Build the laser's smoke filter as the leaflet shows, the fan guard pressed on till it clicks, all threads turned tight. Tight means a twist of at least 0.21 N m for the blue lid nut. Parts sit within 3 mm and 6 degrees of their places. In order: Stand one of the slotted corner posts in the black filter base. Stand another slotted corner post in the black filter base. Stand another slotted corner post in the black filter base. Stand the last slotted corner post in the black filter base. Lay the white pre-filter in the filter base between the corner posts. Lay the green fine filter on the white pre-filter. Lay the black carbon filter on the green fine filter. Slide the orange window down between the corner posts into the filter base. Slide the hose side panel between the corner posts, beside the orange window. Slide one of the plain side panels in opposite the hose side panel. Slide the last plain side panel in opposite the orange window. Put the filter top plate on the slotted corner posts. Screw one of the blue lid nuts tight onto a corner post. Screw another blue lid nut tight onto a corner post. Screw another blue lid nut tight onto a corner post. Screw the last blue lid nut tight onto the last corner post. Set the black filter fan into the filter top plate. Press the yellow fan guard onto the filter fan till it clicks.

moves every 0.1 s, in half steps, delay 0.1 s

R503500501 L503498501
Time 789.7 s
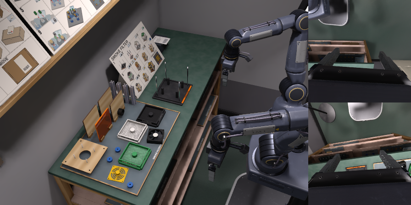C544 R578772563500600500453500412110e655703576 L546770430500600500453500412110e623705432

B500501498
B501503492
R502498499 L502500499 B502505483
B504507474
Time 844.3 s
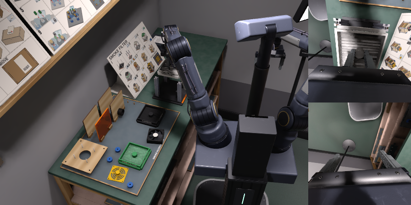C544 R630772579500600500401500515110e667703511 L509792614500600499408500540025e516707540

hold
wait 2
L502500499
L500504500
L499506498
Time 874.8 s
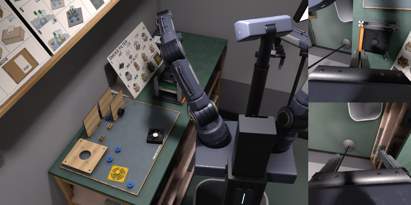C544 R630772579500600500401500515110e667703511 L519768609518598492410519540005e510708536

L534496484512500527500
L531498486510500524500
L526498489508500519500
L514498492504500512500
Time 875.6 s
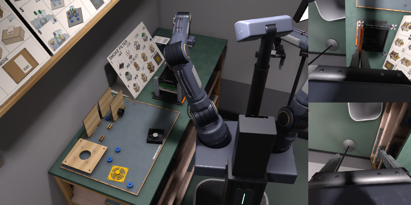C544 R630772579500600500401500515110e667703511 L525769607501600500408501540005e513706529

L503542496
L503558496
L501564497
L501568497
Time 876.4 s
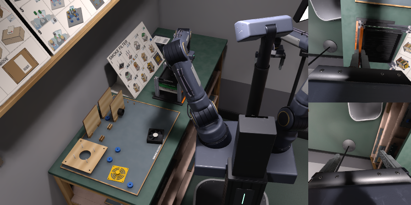C544 R630772579500600500401500515110e667703511 L525795607500600500408500540005e512707535

L501542497
L501522497
hold
hold
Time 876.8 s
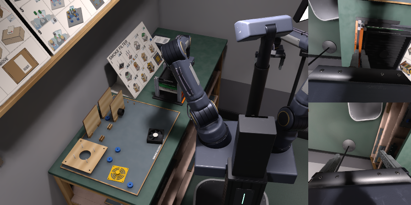C544 R630772579500600500401500515110e667703511 L525801607500600500408500540005e510709537

L501498497500500500511
hold
hold
hold
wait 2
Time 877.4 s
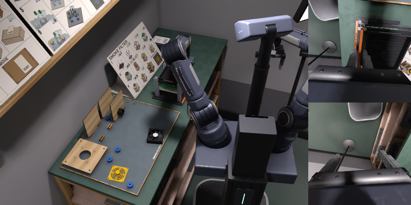C544 R630772579500600500401500515110e667703511 L525801607500600500408500540016e510709537

L501494497
L498478496
L490460494
L458466481
L426478467500500500503
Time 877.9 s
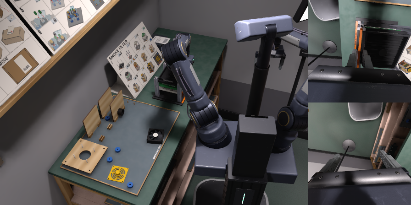C544 R631772579500600500401500515110e667703511 L521795605500600500408500540016e511707533

L406492460
L400494458
L400494456
L401494455
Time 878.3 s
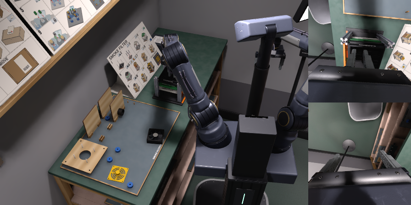C544 R630772579500600500401500515110e667703511 L504794598501600500409501540019e512705526

L400494456
L403494459
L402496457
L402496457501500502503
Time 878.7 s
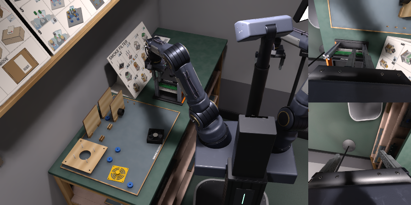C544 R630772579500600500401500515110e667703511 L483793590501600500409501540019e512705524

L402494457
L405494458498500501505
L400494456
L400496458
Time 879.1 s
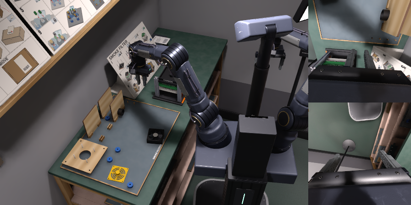C544 R630772579500600500401500515110e667703511 L462792582501600499409501541024e509707527

L402494457501498502500
L405494458
L408496459
L414500462
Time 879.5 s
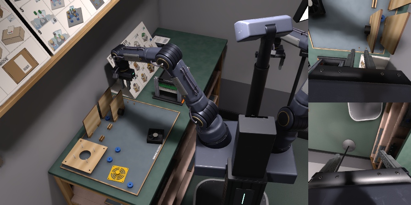C544 R630772579500600500401500515110e667703511 L441792574500600500408501540024e501712532

L447514476
L477526487
L494520494
L501506497
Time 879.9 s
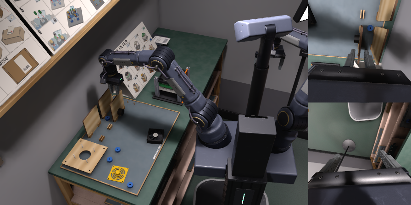C544 R630772579500600500401500515110e667703511 L431795570501600500408501540024e497715534

hold
hold
L504512498500500500494
L504528498
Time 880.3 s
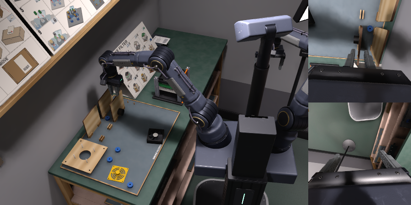C544 R630772579500600500401500515110e667703511 L431797570500600500408500540024e497715534

L503534496
L501528497
L501514497
hold
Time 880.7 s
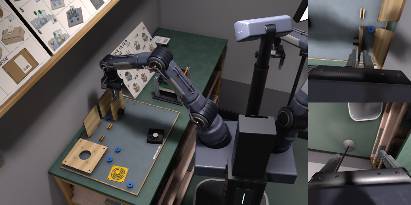C544 R630772579500600500401500515110e667703511 L431803570500600499408501540018e495716535

hold
L504498498501500502482
hold
hold
hold
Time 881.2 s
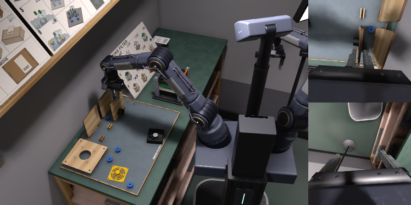C544 R630772579500600500401500515110e667703511 L431803570500600500408500540007e496716535

hold
hold
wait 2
L501474497
L501450497
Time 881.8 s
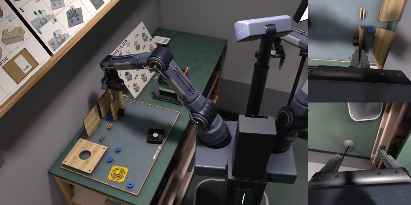C544 R630772579500600500401500515110e667703511 L431802570500600500408500540005e496716535

L502420499
L502406499500500500500
L507394501500498500500
L514392506499494498500
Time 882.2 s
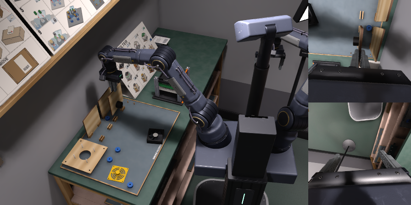C544 R630772579500600500401500515110e667703511 L431783570500600500408500539005e499713533

L534404516500484496500
L552422529499474494500
L563448537499466494500
L569470540499464494500
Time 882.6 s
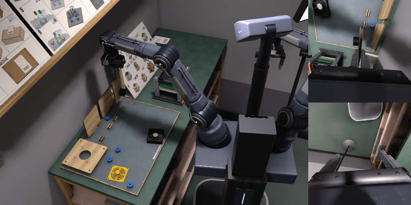C544 R630772579500600500401500515110e667703511 L440767576503600499403503523005e503711532

L569484540498464492500
L566488539500464491500
L566490539500464491500
L569490540501464493500
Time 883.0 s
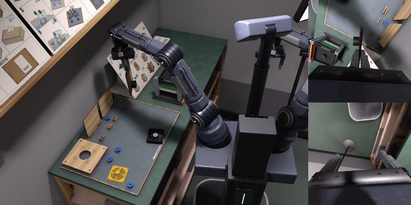C544 R630772579500600500401500515110e667703511 L454764584509600500400509497005e507709531

L570488542502464492500
L567488541503464494500
L567490541502464492500
L567490541502464492500
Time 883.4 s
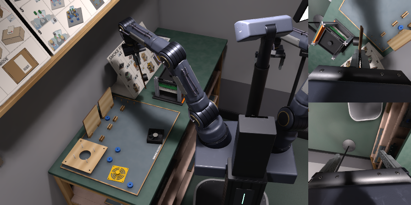C544 R630772579500600500401500515110e667703511 L469763593513599504405514471005e509707530

L566488539503464494500
L567488541503464494500
L568488543505464493500
L568490543505464493500
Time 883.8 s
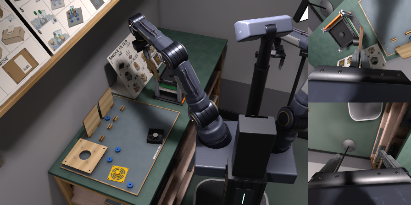C544 R630772579500600500401500515110e667703511 L482761602516598510417519448005e511706528

L566488542506464494500
L566488542506464494500
L566488542506464494500
L565490540506464494500
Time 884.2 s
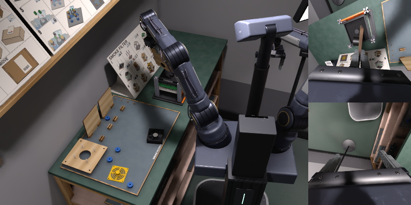C544 R630772579500600500401500515110e667703511 L496759612517597518434524429005e512705527

L566488542506464494500
L566492542506464494500
L557508540505468497500
L550526534505470497500
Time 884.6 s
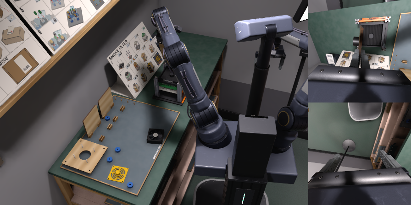C544 R630772579500600500401500515110e667703511 L509758621514596525454529416005e513705528

L531540520504482498500
L514540504
L501524497
hold
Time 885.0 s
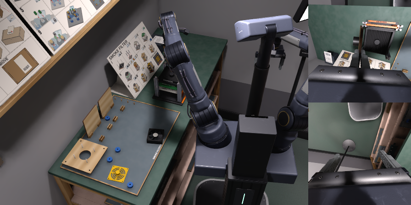C544 R630772579500600500401500515110e667703511 L513766623513595528461530413005e513706529

hold
hold
L497504490
L494512485
L493510483
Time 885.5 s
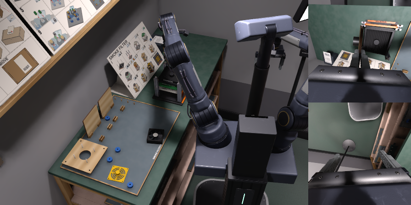C544 R630772579500600500401500515110e667703511 L512768622513595528461530413005e513705528

L496506484
L499504489
L501502497498500501500
L506500511487500505500
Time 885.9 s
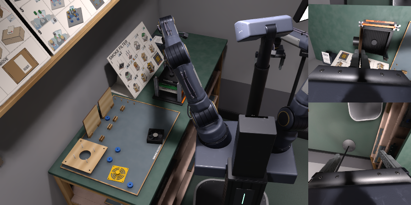C544 R630772579500600500401500515110e667703511 L512769620513595528461530413005e513705527

L511496526476500510500e487518568
L515496533471500513500
L514498531471498513500
L514500526476500510500
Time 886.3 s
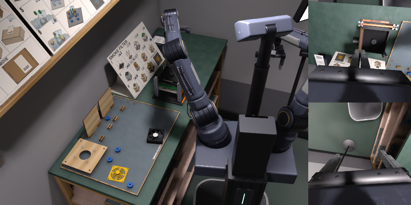C544 R630772579500600500401500515110e667703511 L515769627503600506460507409005e512710543

L510500519481500508500
L507498510489500506500
hold
hold
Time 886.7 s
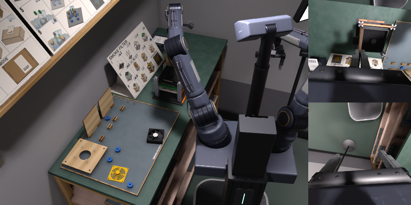C544 R630772579500600500401500515110e667703511 L516769630500600499460499408005e513713552

hold
L500518500
L501540502
L502560499
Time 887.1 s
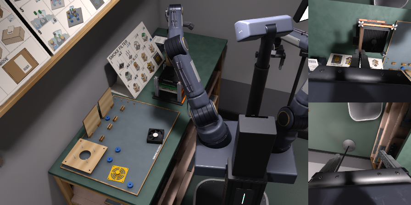C544 R630772579500600500401500515110e667703511 L516773630500600500460500408005e513713552

L501566497
L501568497
L501568497
L501570497
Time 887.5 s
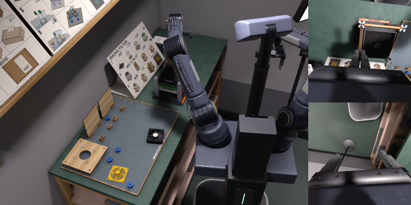C544 R630772579500600500401500515110e667703511 L516788630500600499460500408005e512714553

L501566497
L501556497
L501540497
L501522497
